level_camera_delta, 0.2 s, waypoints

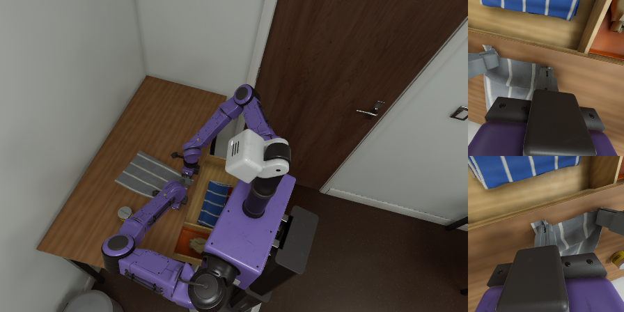R -58 1229 676, -6 97 -22, -24 -23 -94, 3. L -89 1225 556, 5 97 22, -25 22 -94, 2. Base. Camera 1365, 11 82 56, 99 -14 0

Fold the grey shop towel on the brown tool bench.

R500502500500500500498 L500500500500500500498 B500500500
